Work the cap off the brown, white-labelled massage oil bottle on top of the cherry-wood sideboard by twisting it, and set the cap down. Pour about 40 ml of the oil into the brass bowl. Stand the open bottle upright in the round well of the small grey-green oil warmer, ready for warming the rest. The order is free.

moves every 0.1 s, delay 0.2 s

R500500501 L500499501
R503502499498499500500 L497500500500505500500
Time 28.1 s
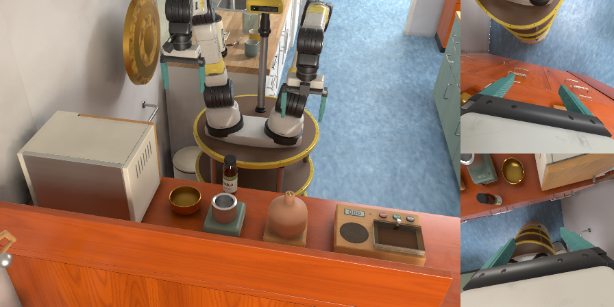C537 R462696593500600500402500519110e472658676 L559713577500600500598500481110e578658663

R507506496495498499500 L491501497500513500500
R512512491491497497500 L483501494500523500500
R517518486486496496500 L477501491500534500500
R520520483484496496500 L474502489500540500500
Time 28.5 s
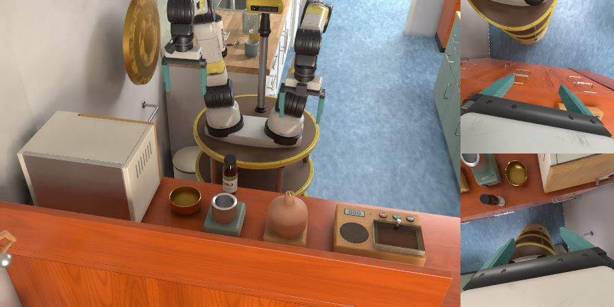C537 R464698592501600495402502517110e472658677 L557713576500600500594500467110e577658661

R521520483483495496500 L473502489499541500500
R521520483483495496500 L473503489499541500500
R521519483483495495500 L474503489500542500500
R521519483483495495500 L474503489500542500500
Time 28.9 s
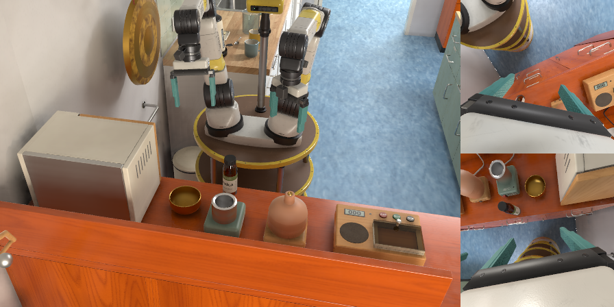C537 R473707584508596472401511509110e473657688 L545714571500600500559500420110e574658654

R521519483483495496500 L472504488500541501500
R521519483482495497500 L472505488500541501500
R521520484482496497500 L472507488500542500500
R520521485482497498500 L472509489499542500500
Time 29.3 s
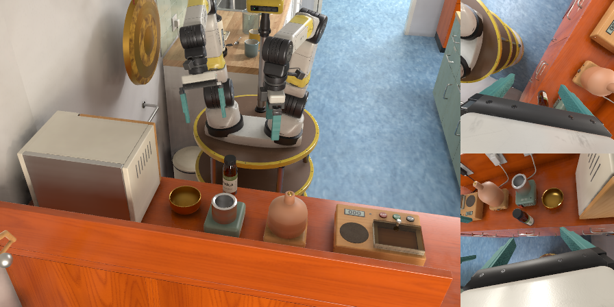C537 R482716576517585451402518498110e473657697 L533716565500600501500501400110e570660645

R519521486482498500500 L472510489499541501500
R517521487482499502500 L473510488500541501500
R515520488482501504500 L474511488500541500500
R514520490482502505500 L474512489499542500500
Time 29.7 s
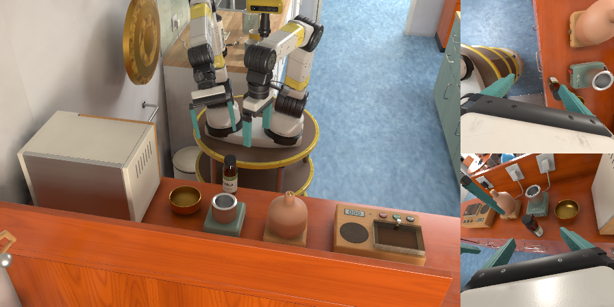C537 R491726569520570431402517489110e473658701 L521720559500600500440500420110e565664636

R514519492482503505500 L474511490499542501500
R513518493484503505500 L476511490500539501500
R511516494486503505500 L478510490500535500500
R509512495489502504500 L481508492499527500500
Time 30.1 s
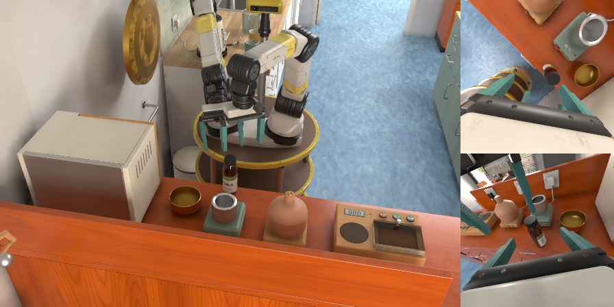C537 R496735564513551415401507489110e474657699 L509725554500600500404500471110e560669627

R506508497492502503500 L486505495499519501500
R504504500495501501500 L493502498500511501500
R502501501
hold
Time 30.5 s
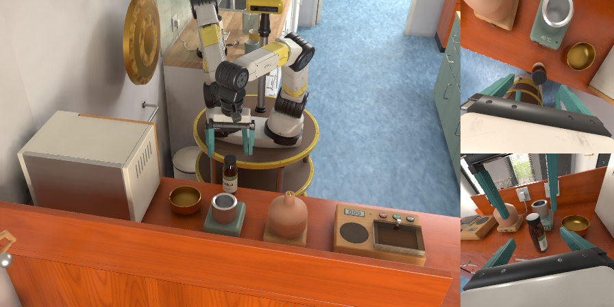C537 R499740562508538408400500492110e475657690 L501729551500600500400500508110e555673620

hold
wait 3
R501499502 L501499502
hold
L501499502
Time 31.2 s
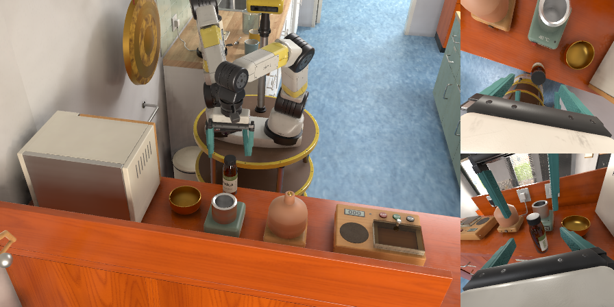C537 R500740561508537408400500491110e475657689 L501729550500600500400500510110e555674619

hold
hold
R501501496498500500500 L500501501
R501504490496500500460 L500504500500500500460
R502508482494500500460 L500507499500500500460
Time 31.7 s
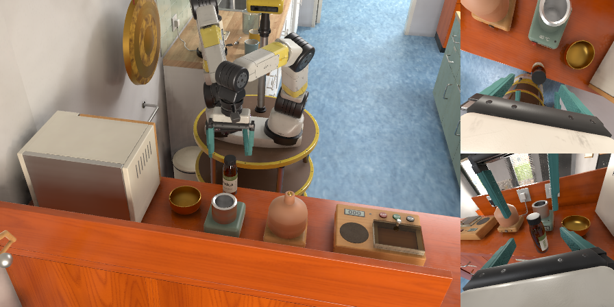C537 R500740562508538408400500491110e475657689 L501729551500600500400500510110e555673619

R503510477492500500460 L500508498500500500460
R503511475491500499500 L500509498
R503511476490500499500 L500509499499500500464
R503510478491500500475 L500508499
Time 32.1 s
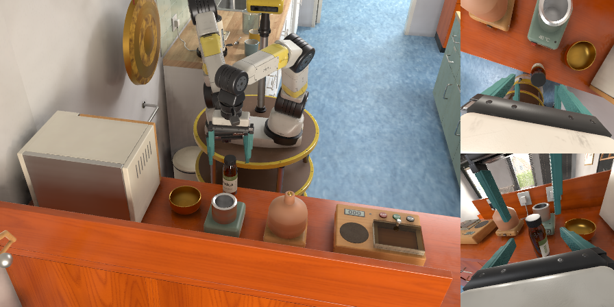C537 R500743554508530405400500491110e475658675 L501732550500600500400500510096e555674619

R502509481492500500500 L500506499
R501506486494500499500 L500505499
R501504492496500499500 L500503500
R501501497
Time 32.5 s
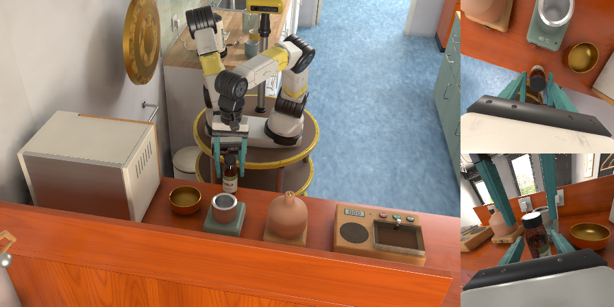C537 R501748544508517402400499491066e474663655 L501736549500600500400500510070e556674618

hold
hold
R500499501500500500460 L500499502500500500460
R500499501500500500460 L500500501500500500460
